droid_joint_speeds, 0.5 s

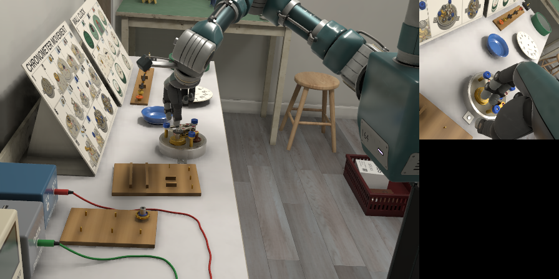R joints 122 40 -124 110 88 -103 140, 496 -225 131, -3 -1 -100, 16 -99 0, 26, tips 15 26 125, 24 67 125, 6 67 125, -10 40 66, -21 39 60. Torso joints 644. Camera 600 920 623, -15 -89 -43, -99 13 8

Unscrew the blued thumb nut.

[0.10, 0.07, -0.12, -0.04, 0.33, -0.22, 0.58, 0.73, 0.000, 0.000, 0.000, 0.000, 0.000, 0.000, 0.000, 0.000, 0.000, 0.000, 0.000, 0.000, 0.000, 0.000, 0.000, -0.002]
